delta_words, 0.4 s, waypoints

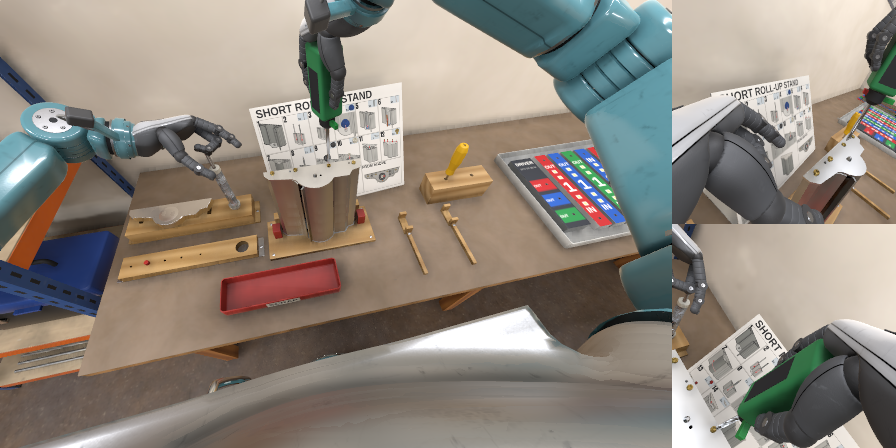R -19 219 400, -1 100 4, -55 -4 83, 36, tips 15 20 124, 24 71 126, 6 71 125. L -218 326 366, 82 50 -27, -31 0 -95, 50, tips 15 -2 124, 15 -91 126, 6 -43 74. Base. Camera 624, 0 84 55, 100 0 0

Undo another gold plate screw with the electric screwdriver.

R down 8 near 1 close 15t502531491i498483496m499484495 L right 0 close 1t501499500i500501499m500500500 B500500500
